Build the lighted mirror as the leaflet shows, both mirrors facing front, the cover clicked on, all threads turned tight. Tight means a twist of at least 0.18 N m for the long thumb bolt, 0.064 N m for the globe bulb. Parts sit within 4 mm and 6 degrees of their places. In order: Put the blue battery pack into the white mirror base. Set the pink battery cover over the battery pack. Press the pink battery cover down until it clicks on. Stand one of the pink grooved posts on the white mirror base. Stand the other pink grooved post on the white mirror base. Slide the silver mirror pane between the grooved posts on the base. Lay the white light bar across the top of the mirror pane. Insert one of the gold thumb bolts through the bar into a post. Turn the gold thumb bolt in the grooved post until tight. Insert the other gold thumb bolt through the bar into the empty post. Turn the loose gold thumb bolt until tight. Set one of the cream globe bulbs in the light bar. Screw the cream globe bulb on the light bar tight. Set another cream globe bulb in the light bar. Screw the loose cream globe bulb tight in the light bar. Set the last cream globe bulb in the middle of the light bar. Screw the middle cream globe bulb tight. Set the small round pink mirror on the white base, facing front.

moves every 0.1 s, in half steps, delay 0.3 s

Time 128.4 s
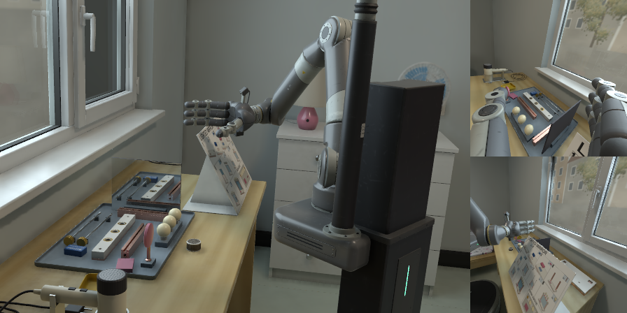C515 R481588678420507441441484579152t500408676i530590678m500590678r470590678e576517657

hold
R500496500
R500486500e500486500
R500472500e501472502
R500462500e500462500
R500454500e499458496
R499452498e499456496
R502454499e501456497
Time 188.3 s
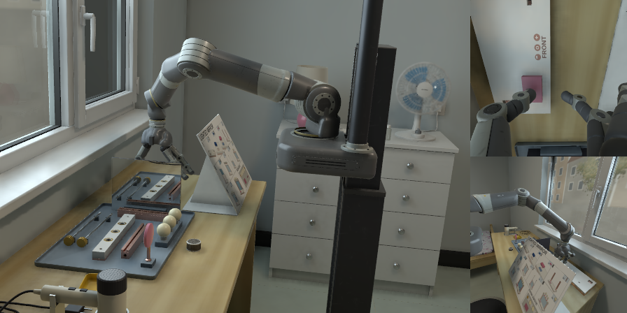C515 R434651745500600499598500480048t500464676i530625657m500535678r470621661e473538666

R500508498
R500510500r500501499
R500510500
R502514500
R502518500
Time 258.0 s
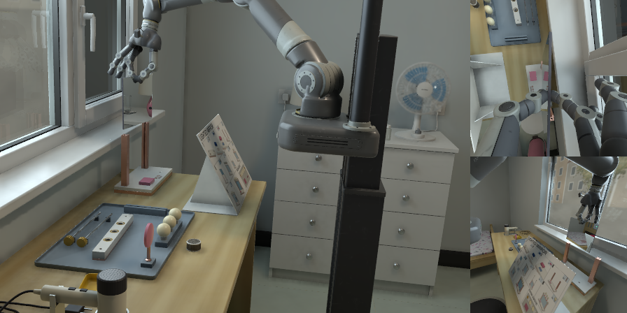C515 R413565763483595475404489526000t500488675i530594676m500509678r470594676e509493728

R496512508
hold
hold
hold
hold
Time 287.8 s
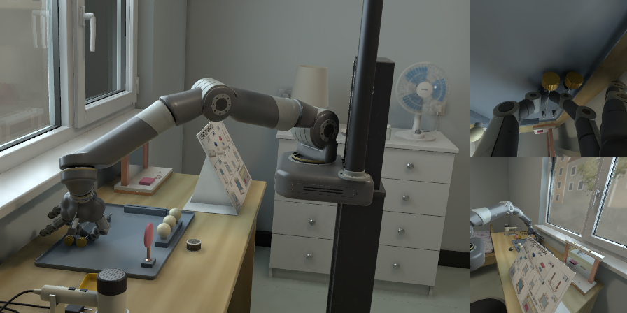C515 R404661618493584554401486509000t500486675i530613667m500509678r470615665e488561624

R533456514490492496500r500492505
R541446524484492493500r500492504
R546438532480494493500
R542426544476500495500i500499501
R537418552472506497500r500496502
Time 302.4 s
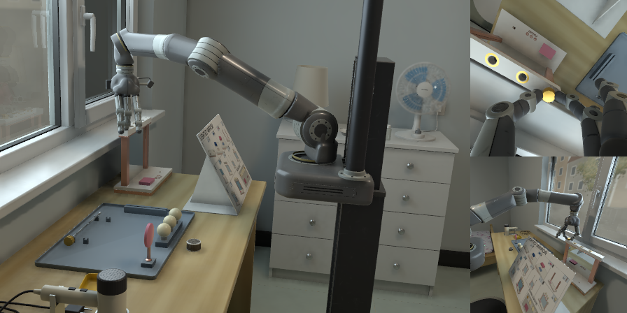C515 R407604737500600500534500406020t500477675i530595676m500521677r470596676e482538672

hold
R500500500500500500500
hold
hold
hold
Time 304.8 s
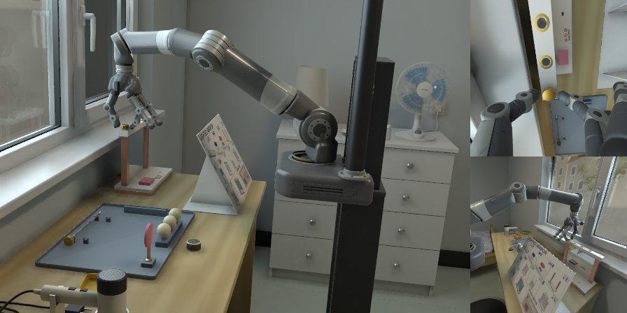C515 R407604737500600500600500491035t500469676i530622659m500528678r470620661e486531677

R500500500500400500500r500504497
R502500500500400500500
R500500500500398500500i500501499r500503497
R500500500500398500500
R500500500500400500500
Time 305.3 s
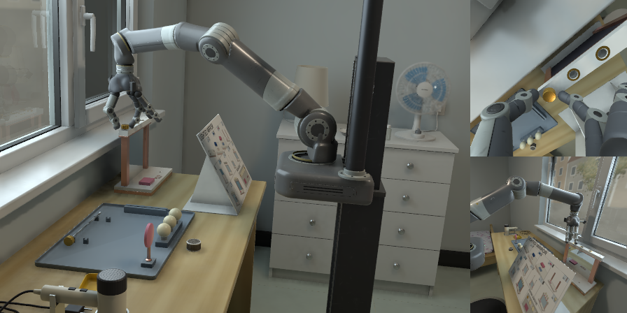C515 R407604737500600500563500577036t500469676i530624658m500528678r470623658e490527684

R500498500500400500500
R500498500500398500500
R500500500498398500500
R500500500498400500500
R500500500500400500500
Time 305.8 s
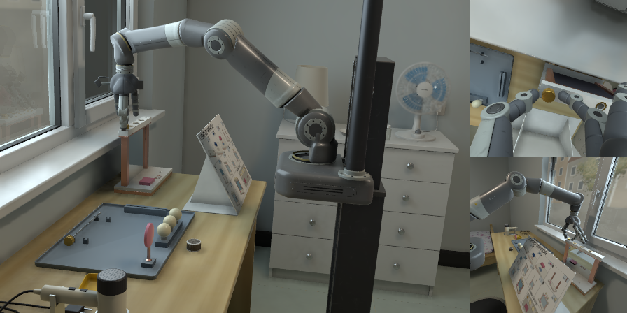C515 R407603737500600500470500595036t500469676i530623658m500528678r470625657e493524690

R502500500500400500500
R502500500500398500500
R500500500500400500500
R500500498500400500500
R500500500500400500500
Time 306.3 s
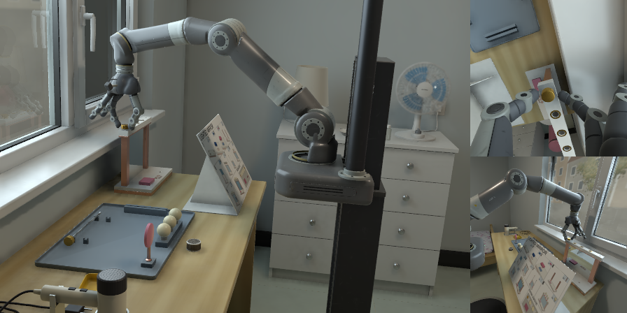C515 R407603737500600500404500528036t500469676i530623658m500529678r470625657e495522696

R500500502500398500500
R500498500500398500500
R500500500500400500500e503500510
R500500500500400500500
R500500498500398500500
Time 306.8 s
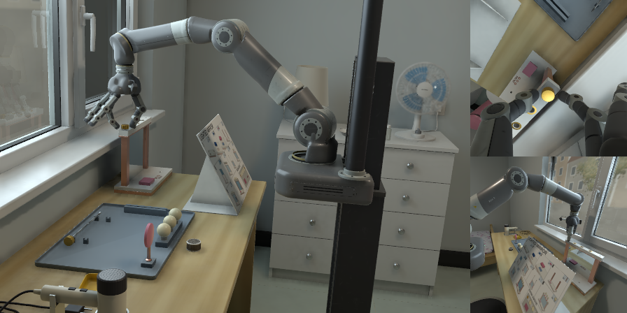C515 R407603737500600500423500436036t500469676i530623658m500529678r470625657e498522701

R500500502500398500500
R500500502500404500500
R500500500500422500500
R500500498500444500500
R500498500500470500500
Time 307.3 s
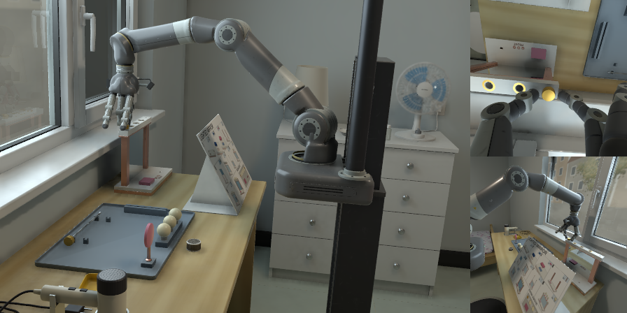C515 R407604737500600500509500400036t500469676i530623658m500529678r470625657e499522705

R500500500
hold
hold
hold
Rt500508500m500492500
R502500500t500502500i500501499m500497500
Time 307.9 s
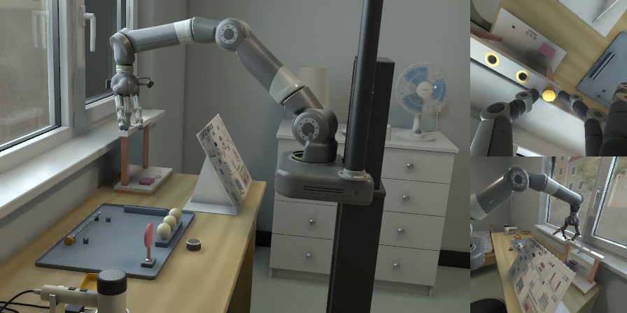C515 R407604737500600500535500406036t500469676i530623658m500529678r470625657e500522706

R502500498500502500500t500505499i500499500m500493498r500496503
R502498498t500505500i500502498m500495500r500501500
R502500500r500501499
R502500500500504500500t500501501m500501501
R502500500500524500500t500502499i500503497m500496498r500499501
R502502500500546500500t500505498i500498501m500490496r500494505
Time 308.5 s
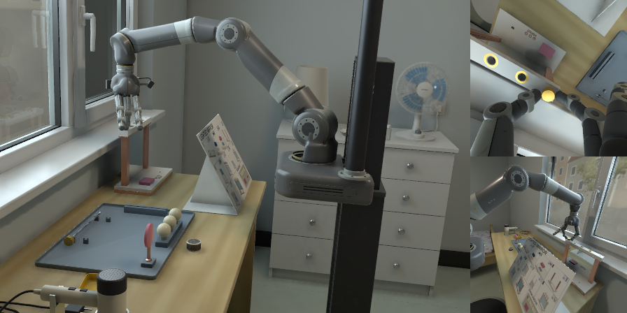C515 R407603737500600500534500406023t500475676i530621661m500522678r470623658e500521706

R502500500500572500500t500508497i500494505m500486495r500493506
R502500500500592500500t500508497i500493506r500492506
R502500500500602500500t500510497i500494504m500487496r500492506
R502498500500604500500i500495503r500492506
R502498500500602500500t500509497i500496503r500492505
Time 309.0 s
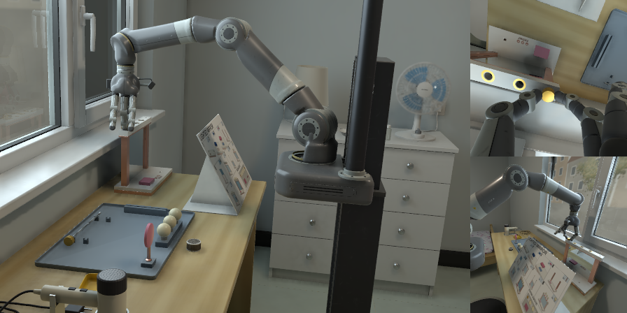C515 R407604737500600500491500400021t500476676i530615665m500520677r470619662e500521703

R502500500500602500500i500493505m500486495r500492505
R502500500500602500500i500493504r500492505
R502500500500602498500i500499501r500492505
R502500500500604498500i500502499r500492504
R502498500500604500500i500499500r500493503
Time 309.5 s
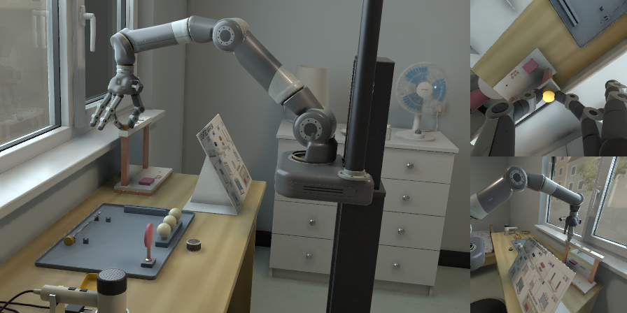C515 R407604737500600500412500453020t500477675i530607671m500521678r470607670e497521698

R502498500500602500500i500500499r500495502
R502500500500602500500i500501499r500496502
R502498500500604500500
R504498500500602500500
R504500500500602500500
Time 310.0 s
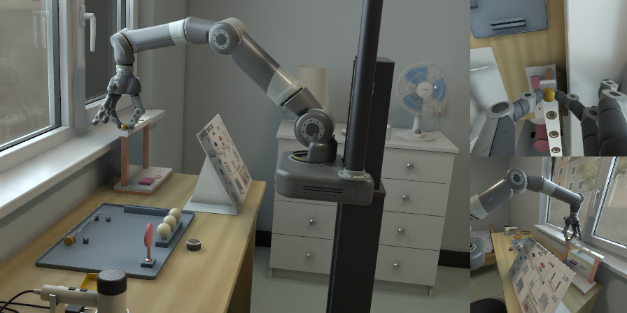C515 R407604737500600500412501548020t500477675i530601674m500521678r470597675e495522693

R502498500500604500500
R502498500500604500500
R504498498500602500500
R504498498500602500500
R502498498500602500500
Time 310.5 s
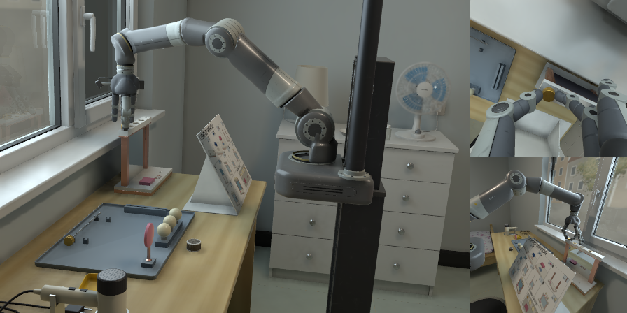C515 R407604737500600500493500600020t500477675i530602674m500521678r470594676e492524688

R502498498500602500500
R502498498498602500500
R502498498498602500500
R502498498500602500500
R502498498500604500500
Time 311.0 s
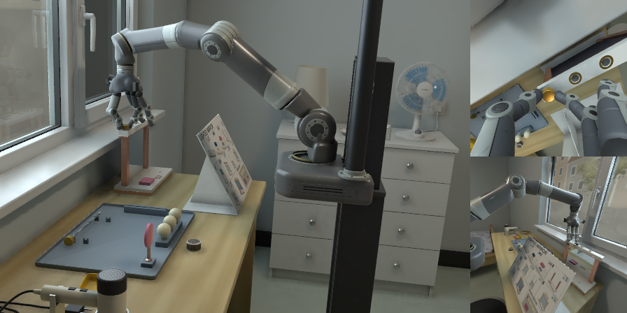C515 R407604737500600500579500561020t500477676i530602674m500520678r470594676e489527682

R500498498500604500500
R500498498500602500500
R500498498500602500500
R500498500500604500500
R500498500500598500500
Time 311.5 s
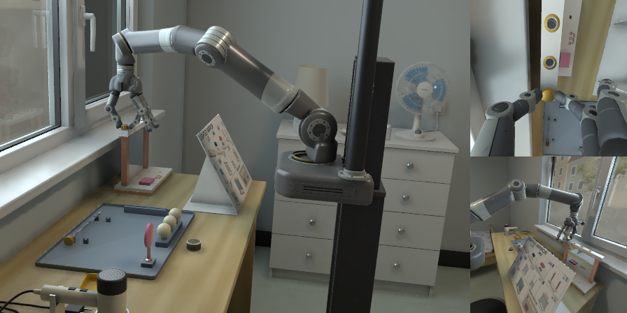C515 R407604737500600500594500467020t500476676i530602674m500520677r470594677e485532676

R500498500500580500500e481536479
R500498500500558500500e479542477
R500498500502530500500
hold
R500498500500500500500
